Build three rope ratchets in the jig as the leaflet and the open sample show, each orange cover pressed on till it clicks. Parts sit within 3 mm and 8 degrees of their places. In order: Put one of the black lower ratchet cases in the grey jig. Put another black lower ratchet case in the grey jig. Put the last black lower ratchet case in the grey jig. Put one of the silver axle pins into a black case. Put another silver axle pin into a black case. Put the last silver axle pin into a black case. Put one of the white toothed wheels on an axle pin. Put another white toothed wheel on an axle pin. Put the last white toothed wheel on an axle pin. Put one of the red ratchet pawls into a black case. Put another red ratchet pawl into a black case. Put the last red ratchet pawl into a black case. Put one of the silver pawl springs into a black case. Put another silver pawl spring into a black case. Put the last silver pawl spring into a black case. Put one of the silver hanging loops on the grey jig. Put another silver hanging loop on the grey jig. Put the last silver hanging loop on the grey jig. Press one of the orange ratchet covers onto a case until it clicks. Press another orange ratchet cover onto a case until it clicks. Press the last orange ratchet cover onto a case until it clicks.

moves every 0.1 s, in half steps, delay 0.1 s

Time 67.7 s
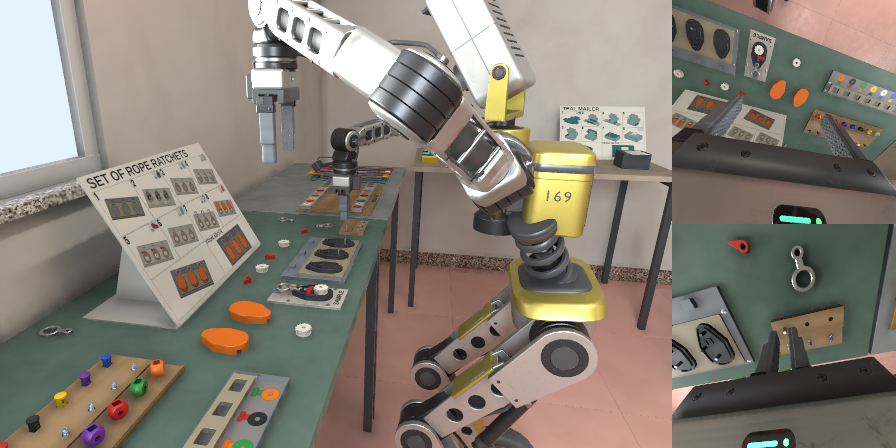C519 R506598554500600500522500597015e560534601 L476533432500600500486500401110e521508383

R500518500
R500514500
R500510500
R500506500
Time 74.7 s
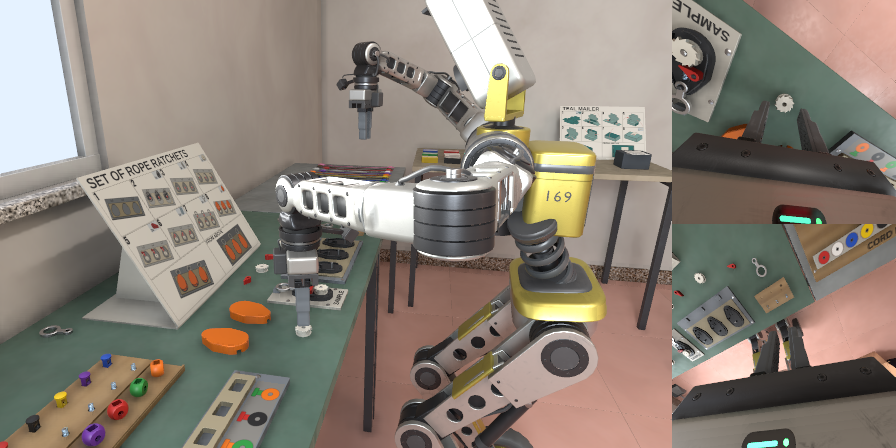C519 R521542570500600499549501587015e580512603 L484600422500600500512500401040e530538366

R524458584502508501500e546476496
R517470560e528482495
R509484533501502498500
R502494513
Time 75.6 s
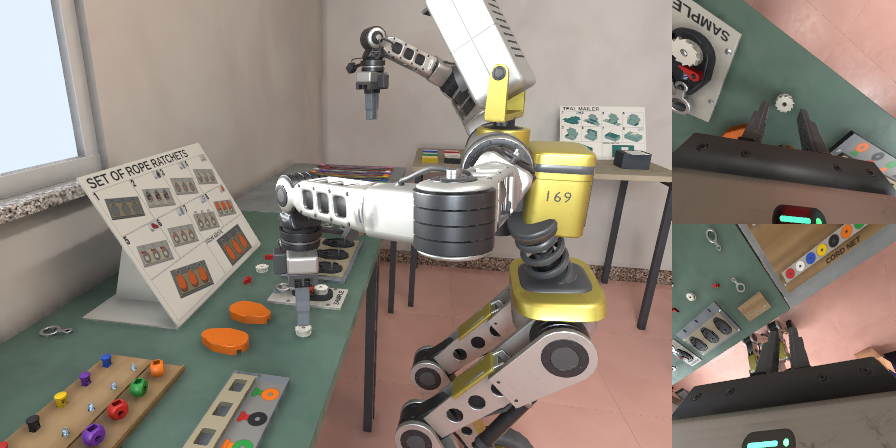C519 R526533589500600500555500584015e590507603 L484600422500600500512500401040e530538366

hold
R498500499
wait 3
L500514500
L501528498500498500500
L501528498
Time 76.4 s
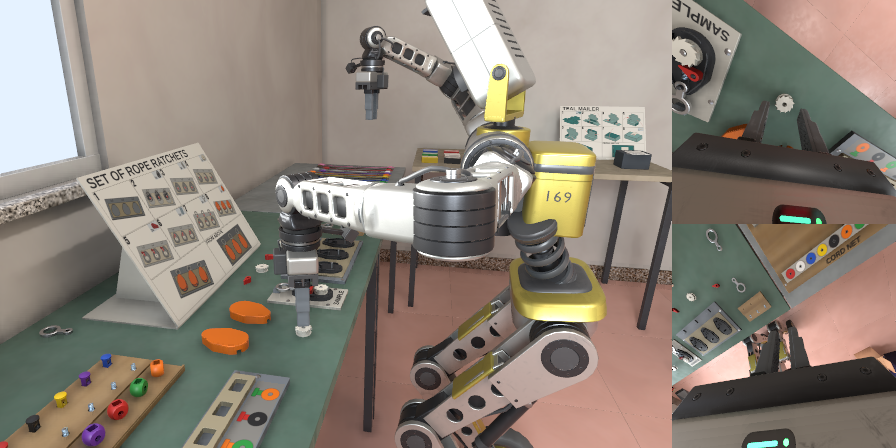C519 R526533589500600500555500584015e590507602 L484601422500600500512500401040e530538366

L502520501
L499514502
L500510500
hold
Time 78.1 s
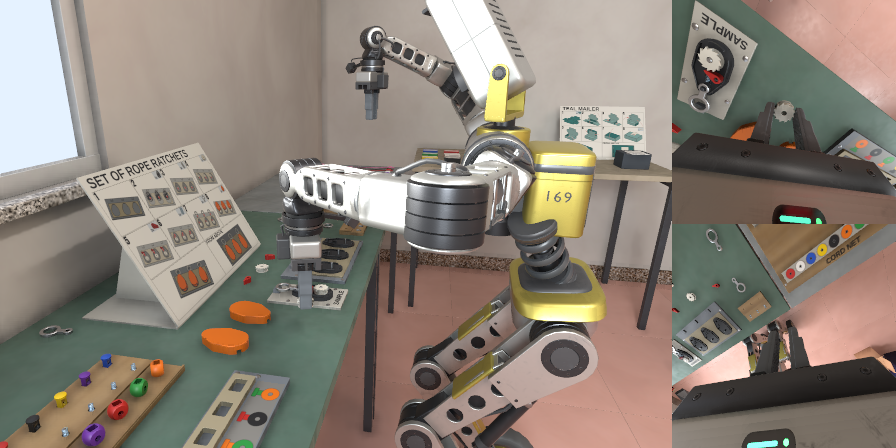C519 R526532589500600500555500584015e590507602 L486594428500600500512500401027e528537368

L523476618500506500500
L524490621501506498500
L522498620501506498500
L523504616e436464599
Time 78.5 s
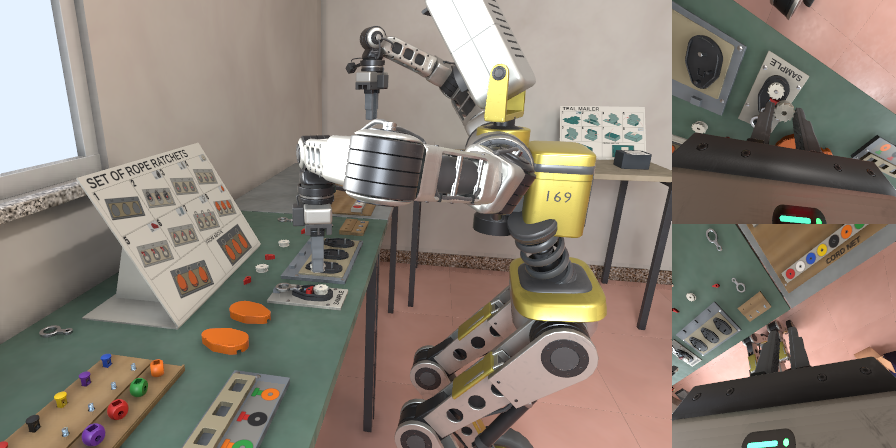C519 R526533589500600500555500584015e590507602 L491589453500600499507499400027e512528382

L523508611502504501500
L519514602502506501500
L517526592
L514532570
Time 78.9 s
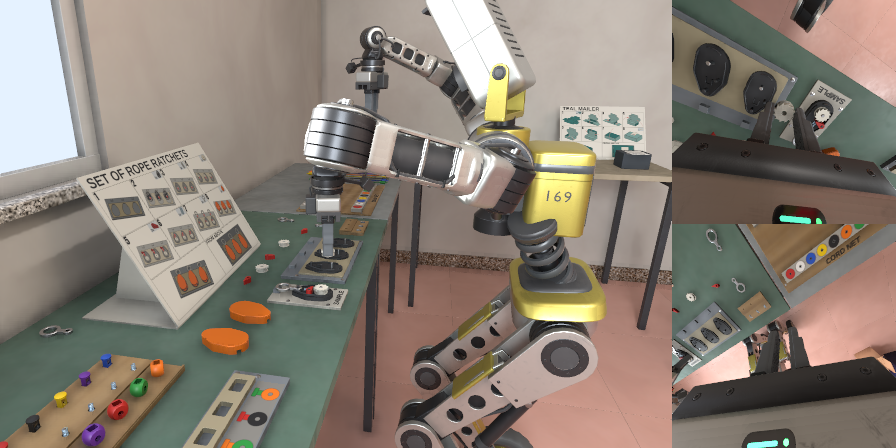C519 R526533589500600500555500584015e590507602 L495592476500600499504499400027e500522403

L508536539502502501500
L501528514
L498514503
L500504500
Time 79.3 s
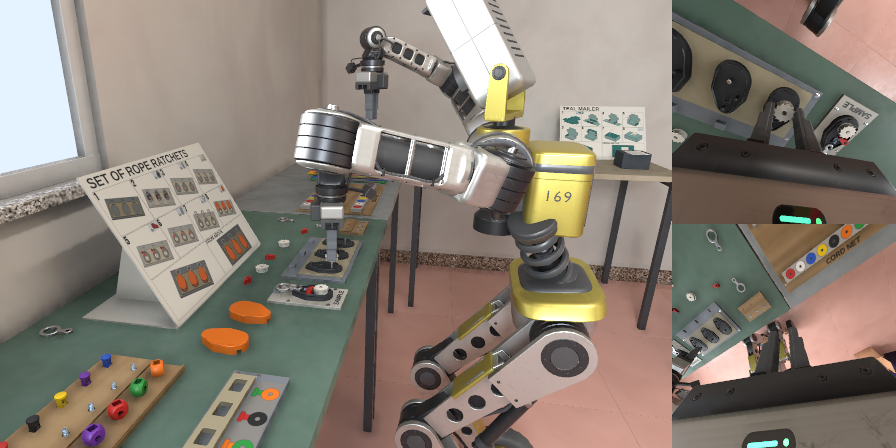C519 R526533589500600500555500584015e590507603 L497598483500600500503500400027e495525414

hold
hold
L498502499
L501506498
L501510498
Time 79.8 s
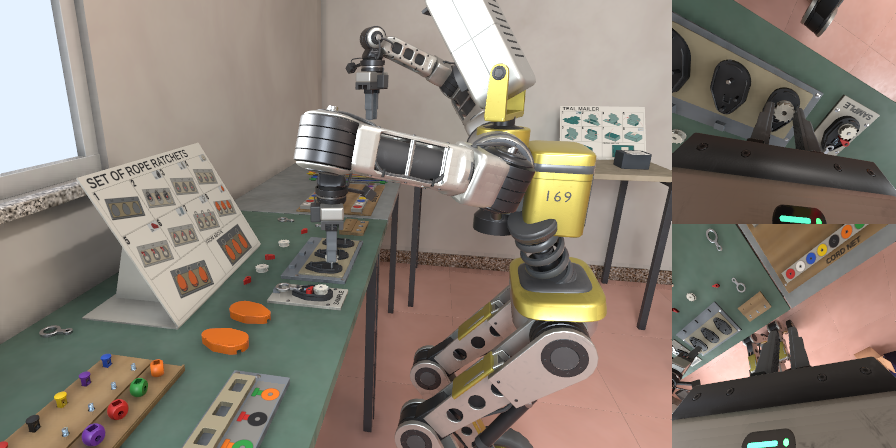C519 R526533589500600500555500584015e590507602 L497599483500600500503500400027e495525413

L500510500
L498512499
L500514500
L500514500
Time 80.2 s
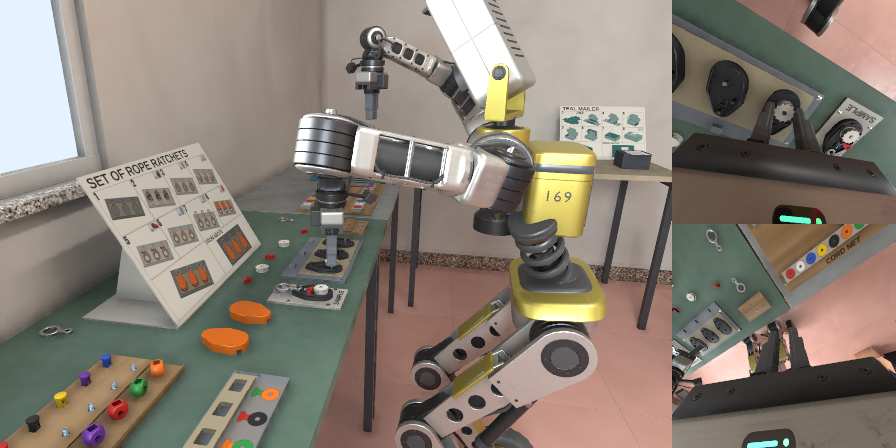C519 R526533589500600500555500584015e590507602 L497601483500600500503500400027e495526414

L500512500
hold
hold
L500502500500500500513
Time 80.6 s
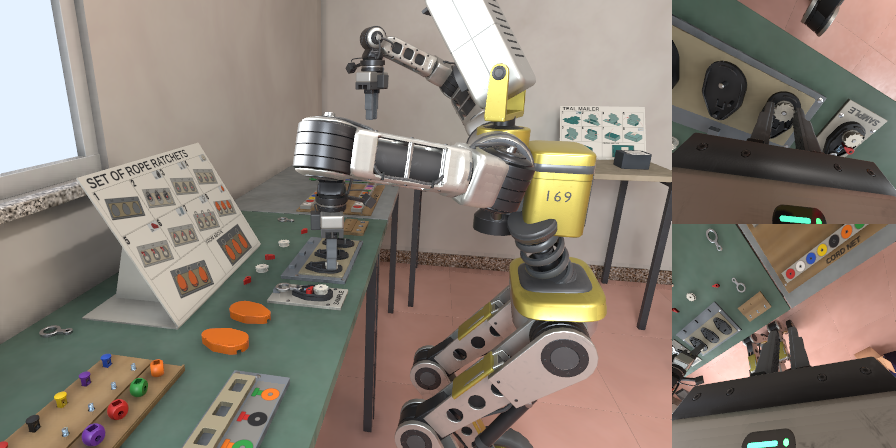C519 R526532589500600500555500584015e590507602 L497603483500600500503500400027e495527414

hold
hold
hold
L500500500
L500486500e504484497
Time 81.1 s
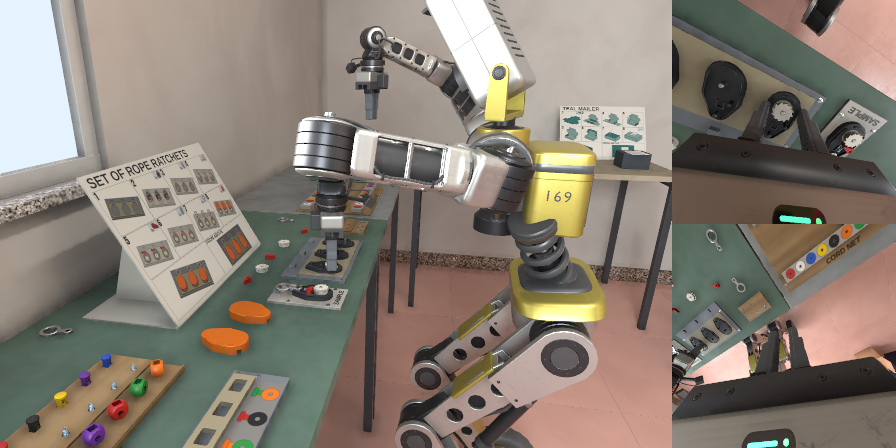C519 R526533589500600500555500584015e590507603 L497603483500600500503500400040e495527414

L497470501
L484452505500498500500
L462446506500496500500
L426456509500492500500
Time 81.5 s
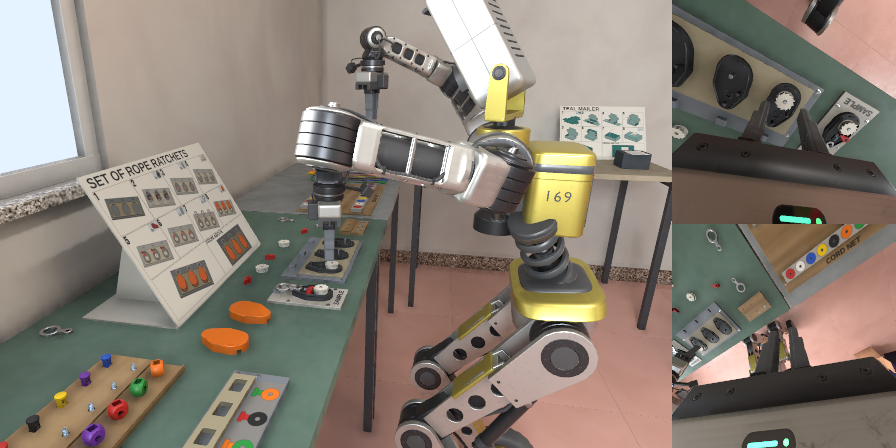C519 R526533589500600500555500584015e590507602 L494596484500600500504500400040e496524413

L394472514500490500500
L379492515498490499500
L382506514500490500500
L396524513500490500500e488522546
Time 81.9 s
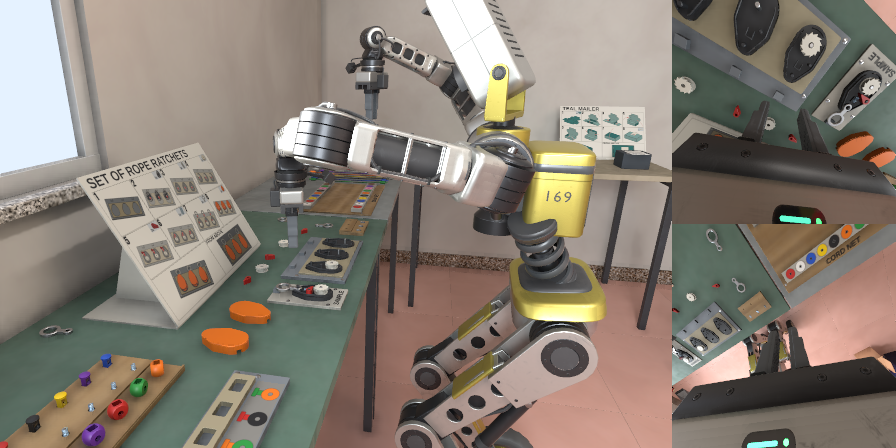C519 R526532589500600500555500584015e590507602 L472591486501600500511500401040e495524417

L415540510499492502500e489526544
L448546508501496503500e490524534
L477542503e495520513
L495526502e497512505
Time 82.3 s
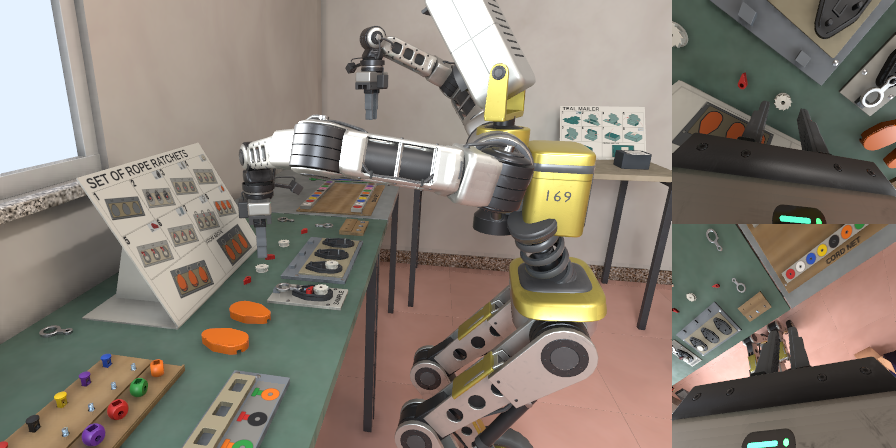C519 R526533589500600500555500584015e590507603 L457598488501600500516500401040e492529426

Le498504503
hold
hold
L500514500500498500500
L500528500
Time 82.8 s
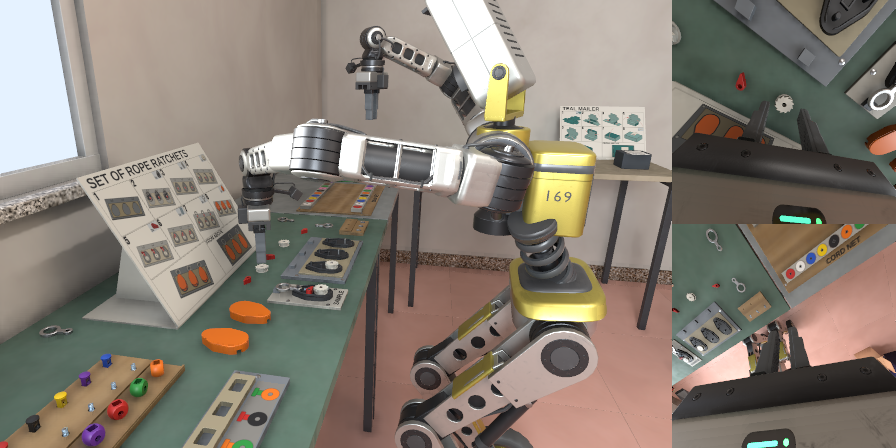C519 R526533589500600500555500584015e590507603 L457600488500600500516500401040e492531427

L501530498
L500520500
L500512500
L500510500
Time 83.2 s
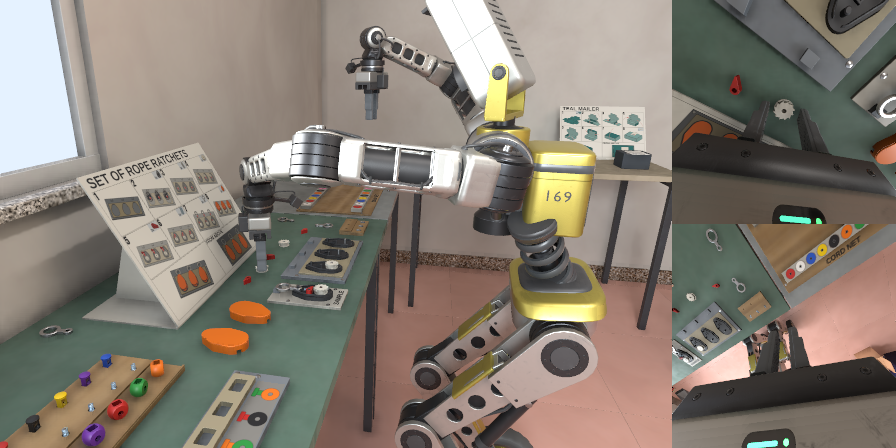C519 R526533589500600500555500584015e590507603 L457606488500600500516500401040e492533427

hold
hold
hold
L500500500500500500460
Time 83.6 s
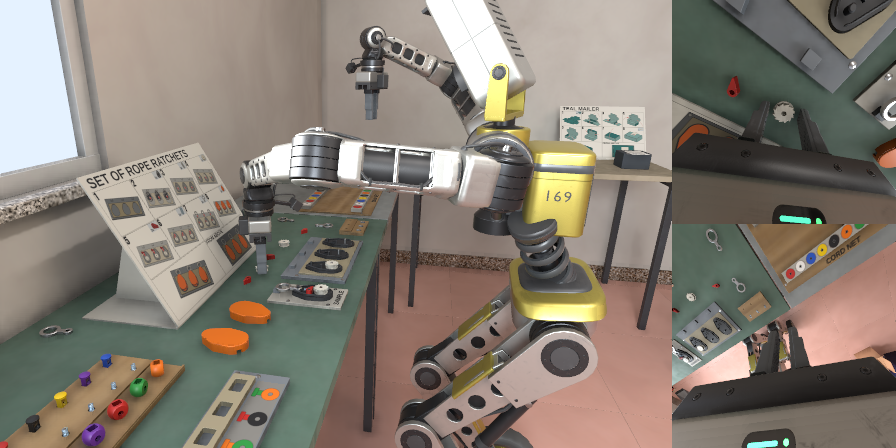C519 R526533589500600500555500584015e590507603 L457607488500600500516500401040e491534427

hold
hold
hold
L500492500
L500480500
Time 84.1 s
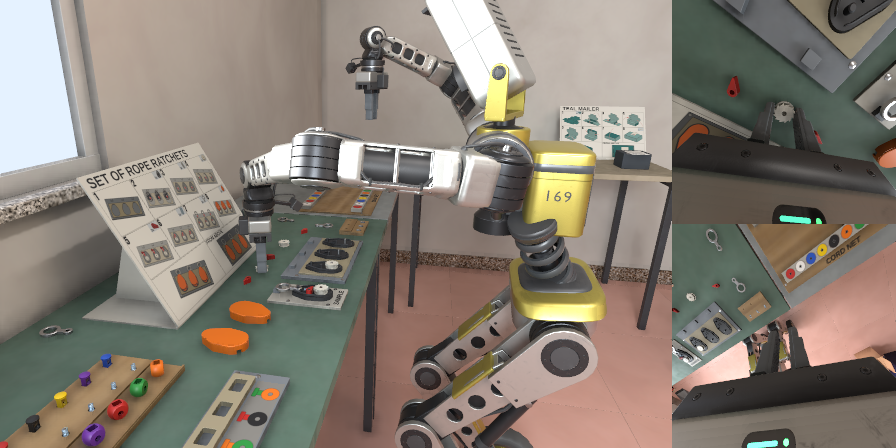C519 R526533589500600500555500584015e590507603 L457607488500600500516500401027e491534427

L503462502
L510446503
L531438510500504500500
L566442521500506500500
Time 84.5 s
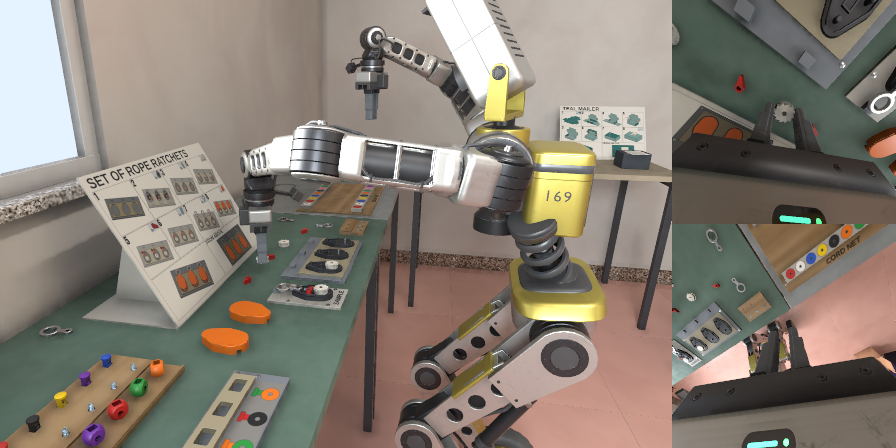C519 R526533589500600500555500584015e590507603 L458598489500600500516500401027e492529426

L594458532498508499500
L608476537498510499500
L609494538500510500500
L607504534501508498500e504482521
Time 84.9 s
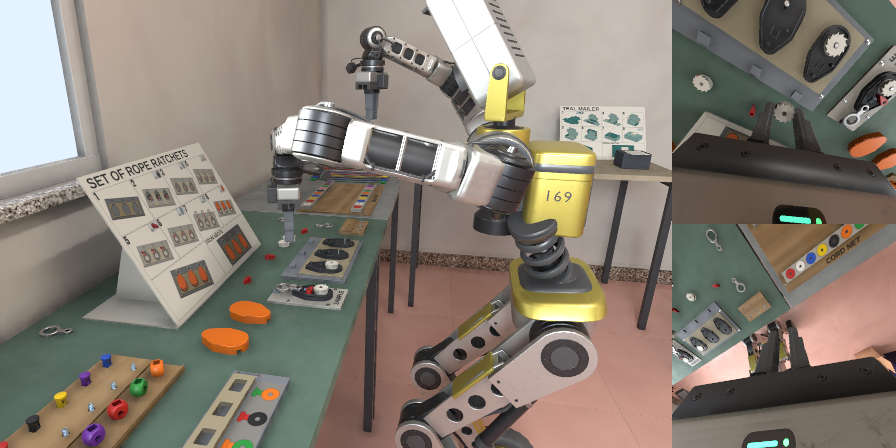C519 R526533589500600500555500584015e590507603 L478590496499600500510500400027e494523426

L597514531501508498500
L586526530501508498500
L563532522501506498500
L535534511
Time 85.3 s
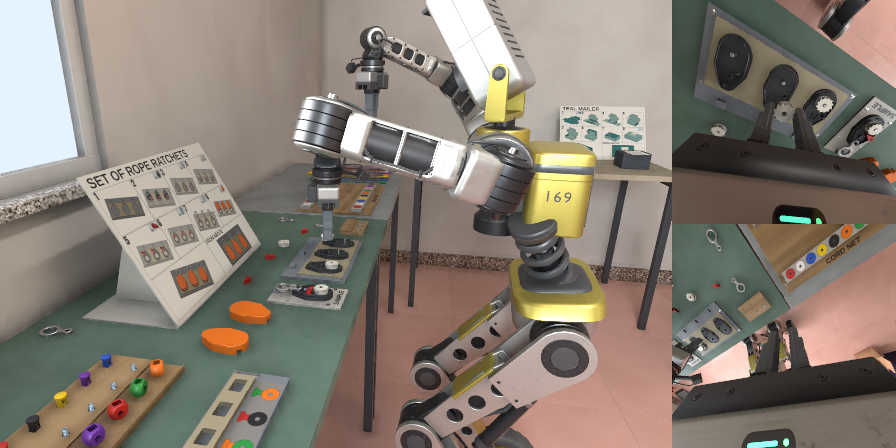C519 R526533589500600500555500584015e590507602 L496593501500600500505500400027e494522431

L511528504500502500500
L502514501
hold
hold
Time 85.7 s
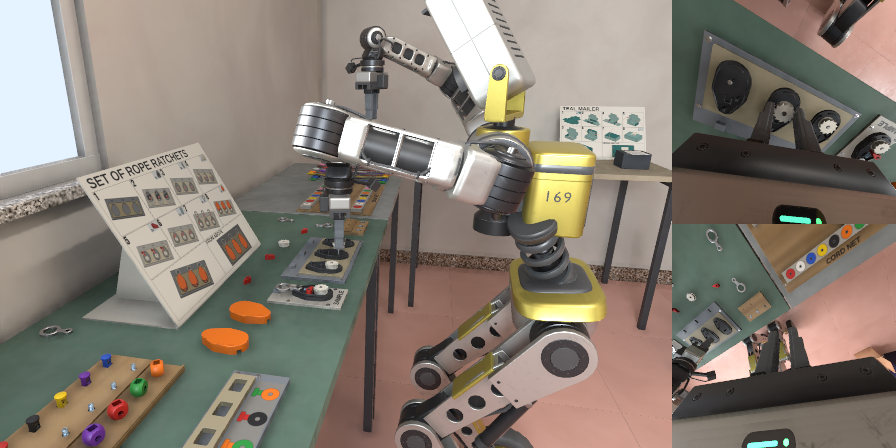C519 R526533589500600500555500584015e590507602 L501598503500600500503500400027e493524434

L498502499500498500500
L498506499
L498508499500498500500
L500510500
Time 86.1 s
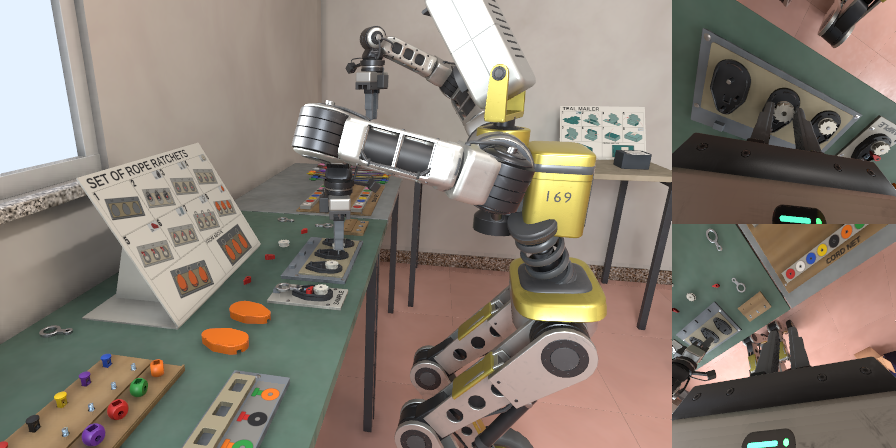C519 R526533589500600500555500584015e590507602 L501599503500600500504500400027e493524434

L500514500
L500516500
L500514500
L500510500
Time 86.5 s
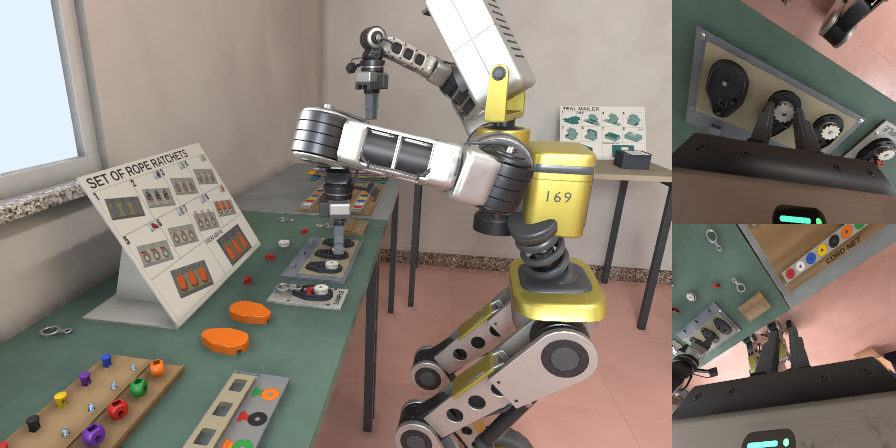C519 R526533589500600500555500584015e590507602 L501602503500600500504500400027e493526434

hold
hold
L500502500500500500513
hold
hold
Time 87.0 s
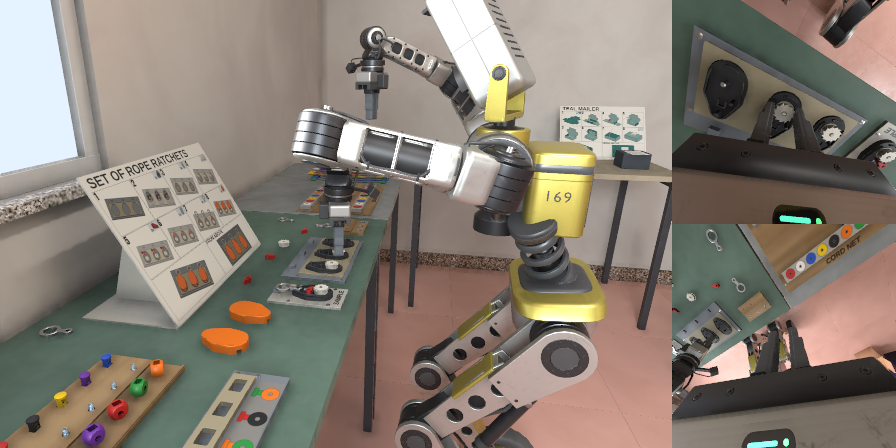C519 R526533589500600500555500584015e590507602 L501603503500600500504500400032e493526434

hold
L500500500
L500486500
L497468501
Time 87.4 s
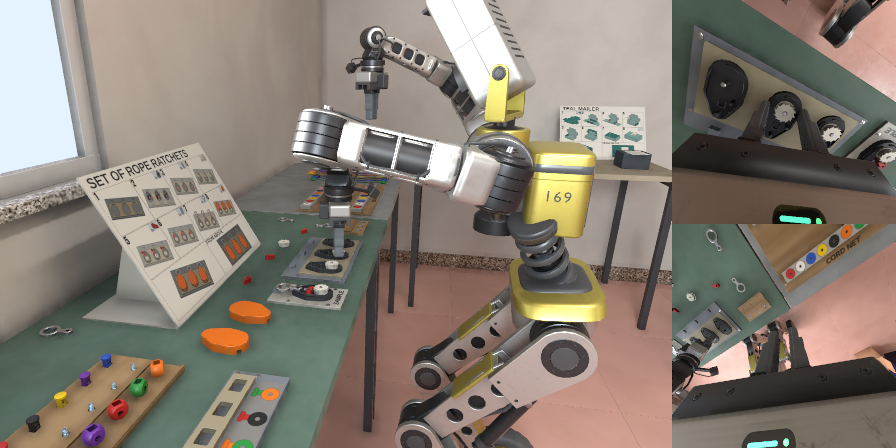C519 R526533589500600500555500584015e590507602 L501603503500600500504500400040e493526434

L482450513500496500500
L461442529500492500500
L432456552500486500500
L406474569500482500500e506504567
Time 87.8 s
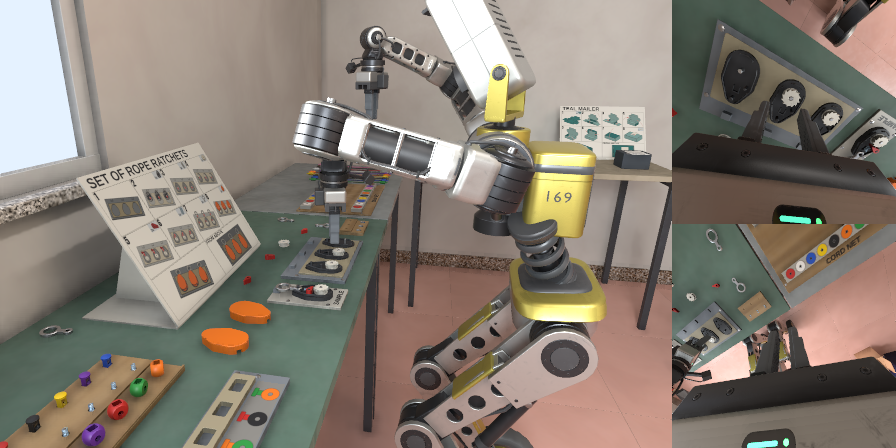C519 R526532589500600500555500584015e590507602 L497594506500600500507500400040e494523435

L396494575500480500500
L400506573500480500500
L411524565500482500500
L425538557501484503500
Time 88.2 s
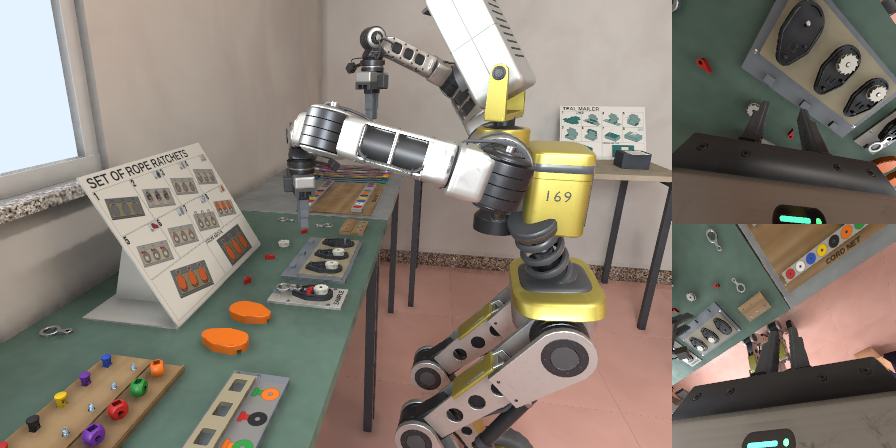C519 R526532589500600500555500584015e590507602 L476591520501600500521500402040e495526452

L453546535501490503500
L477544517
L491530504501498503500
hold
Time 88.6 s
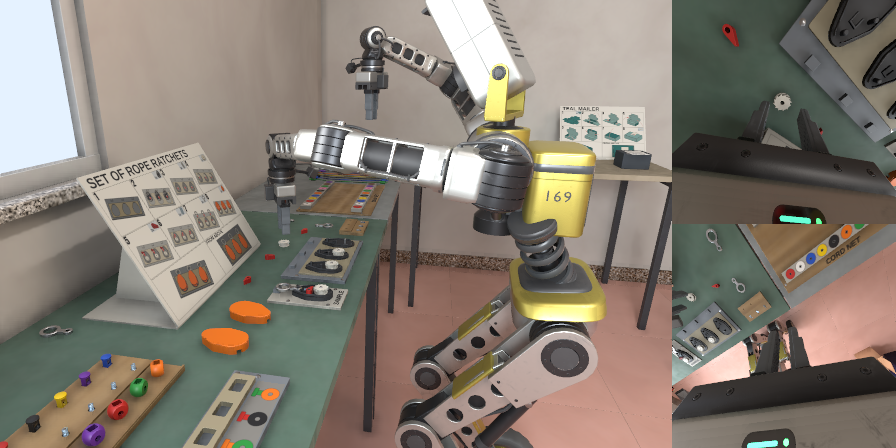C519 R526533589500600500555500584015e590507602 L466599528501600500528500404040e499536465

hold
L500500500500500500500
hold
hold
L502514501
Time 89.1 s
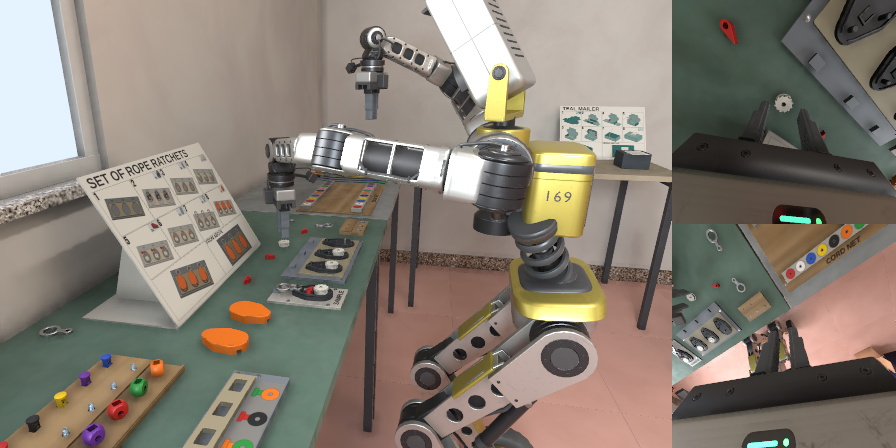C519 R526533589500600500555500584015e590507603 L465600529500600500529500404040e499537465

L501528503
L499528502
L498520499
L501514498
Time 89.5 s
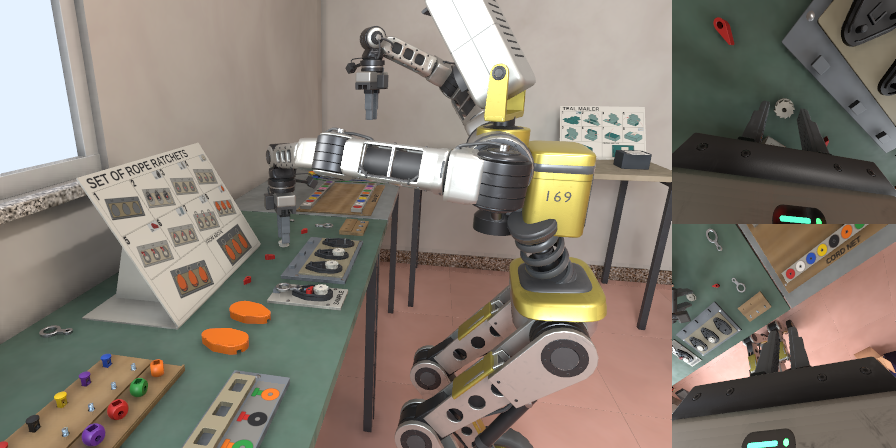C519 R526533589500600500555500584015e590507602 L465605529500600500529500404040e499539466

L500510500
hold
hold
L500500500
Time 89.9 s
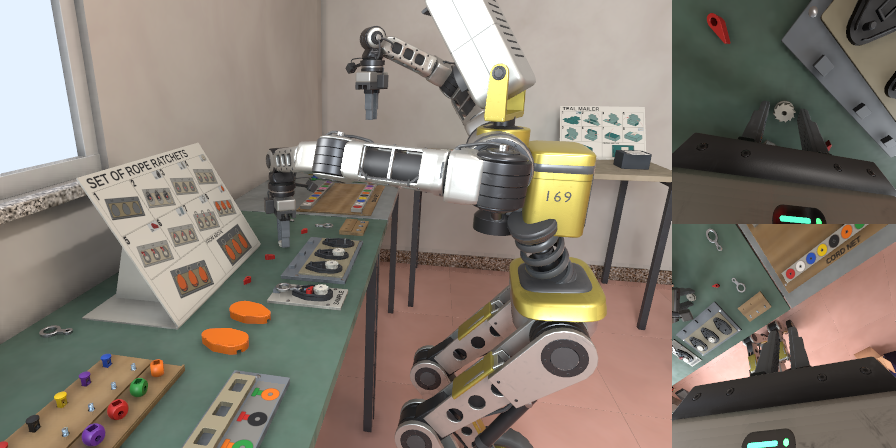C519 R526533589500600500555500584015e590507602 L465607529500600500529500404040e499540466

hold
L500500500500502500460
hold
L500500500500500500500
hold
L500498500
L500484500
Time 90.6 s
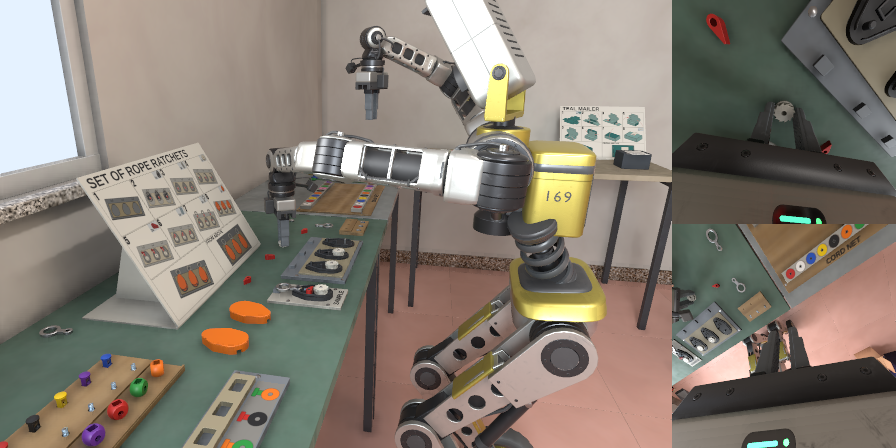C519 R526533589500600500555500584015e590507602 L465607529500600500528500404027e499540466

L503468499
L513446498500502500500
L528434495500504500500
L559440489500512500500
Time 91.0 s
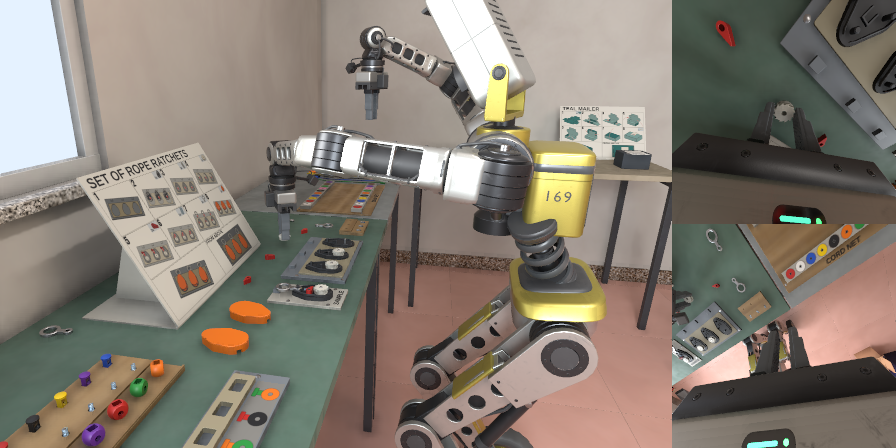C519 R526533589500600500555500584015e590507602 L466600529500600500528500404027e499536465

L589458483498518499500e491444454
L609476481498520499500e494452458
L618492481499520497500
L614512481501520498500
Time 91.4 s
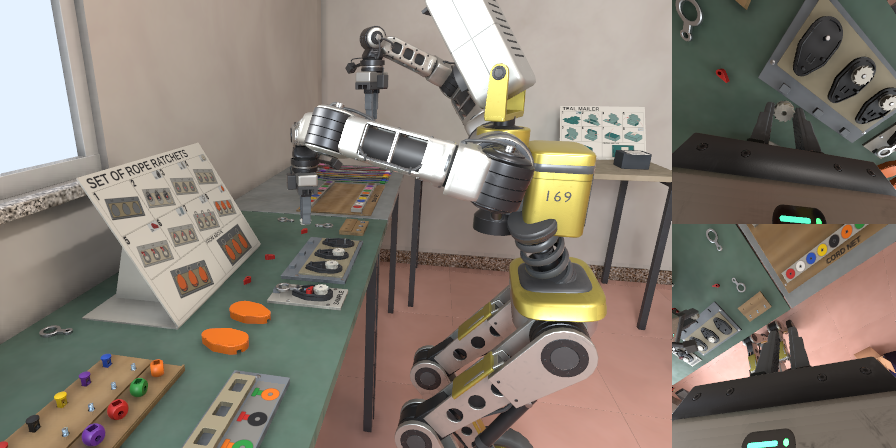C519 R526532589500600500555500584015e590507603 L483591526499600500517500401027e497525456

L601526483501520498500
L570534489499514497500
L535536494498506499500
L512528500
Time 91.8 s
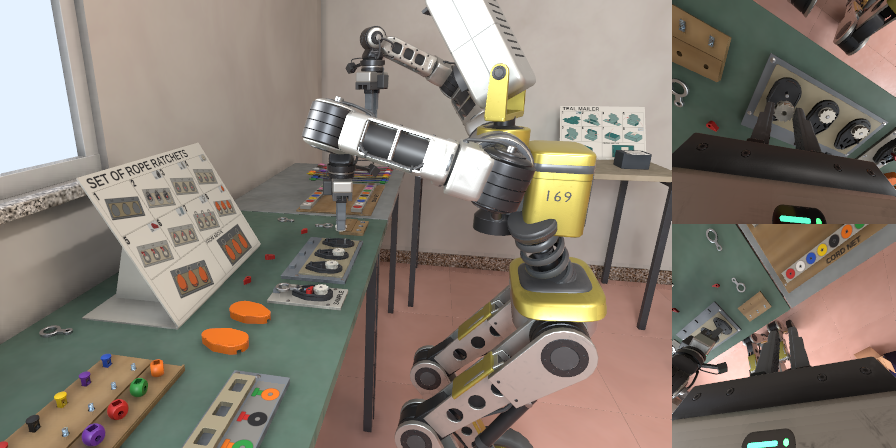C519 R526532589500600500555500584015e590507603 L504595522500600500504500400027e496524452

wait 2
L500500500
hold
L501502498
L503504499
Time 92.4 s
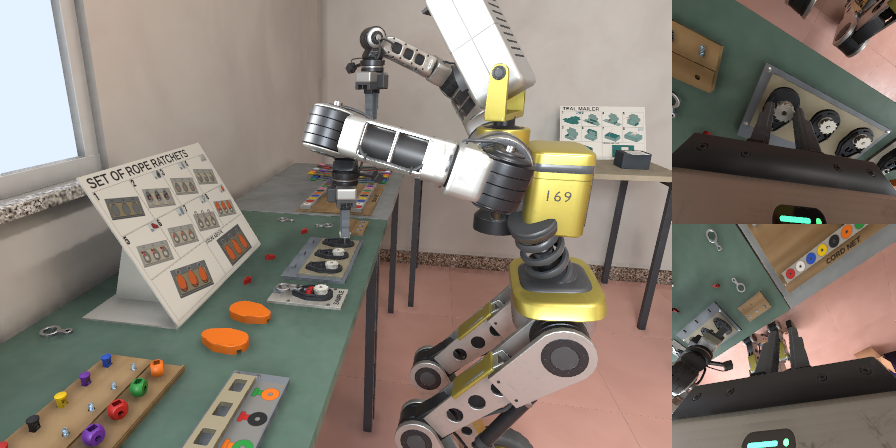C519 R526533589500600500555500584015e590507603 L505598522500600500503500400027e496525453

L503508499
L500510500500502500500
L500512500
L500514500
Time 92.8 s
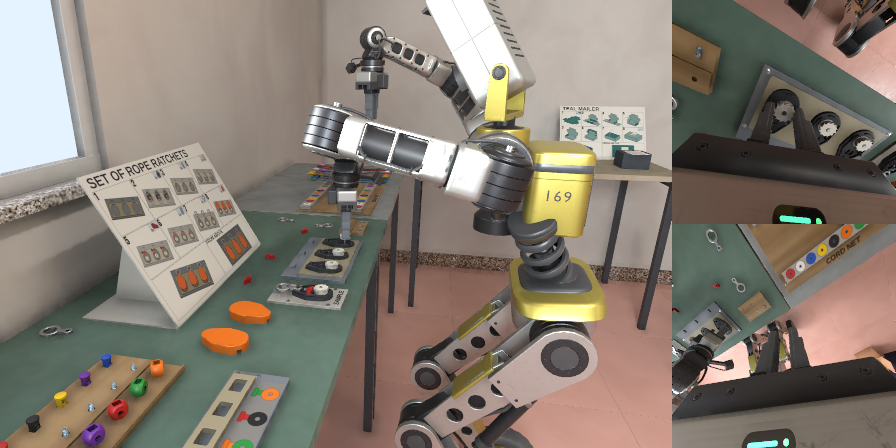C519 R526533589500600500555500584015e590507603 L506600522500600500503500400027e496526453

L500514500
L500512500
hold
L500502500
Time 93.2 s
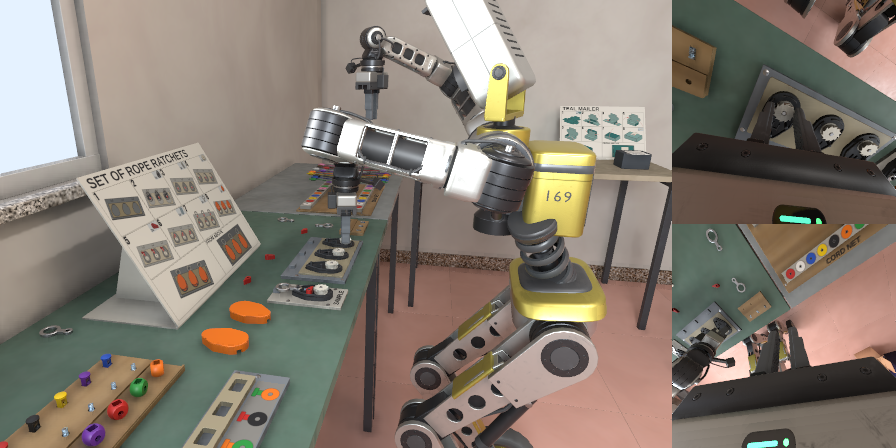C519 R526533589500600500555500584015e590507603 L505603522500600500502500400027e496527454

hold
hold
L500500500500500500513
hold
hold
